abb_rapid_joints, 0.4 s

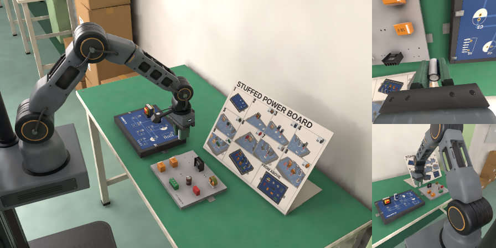R joints 6 34 98 0 48 -18, 539 -49 897, 1 0 -100, -21 98 0, 24. Torso joints 478. Base. Camera 132 -1048 1703, 32 75 -58, 92 -38 1
MoveAbsJ [5.9,33.9,97.9,0.2,47.6,-18.4], vmax, fine, tool0;
g_MoveTo 23.8;
Set_torso [478.3];
Set_base [0.0,0.0,0.0];

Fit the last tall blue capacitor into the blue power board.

MoveAbsJ [-1.6,32.1,101.0,0.1,46.2,-47.6], vmax, fine, tool0;
g_MoveTo 0.0;
